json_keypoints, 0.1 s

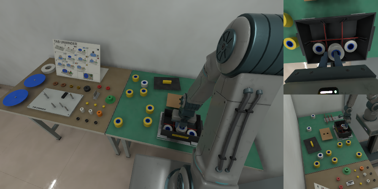R 362 11 908, 0 0 -100, -5 -100 0, 20. Base. Camera 0 163 1570, 64 11 -76, 17 -99 0
{"arm": {"points": [362.1, 10.4, 1028.1, 363.0, 30.7, 908.2, 360.8, -9.0, 908.1]}, "base": [0.0, 0.0, 0.000]}

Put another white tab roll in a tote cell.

{"arm": {"points": [362.2, 9.9, 1001.2, 363.3, 29.7, 881.3, 361.2, -8.9, 881.2]}, "base": [-0.1, 0.0, 0.000]}
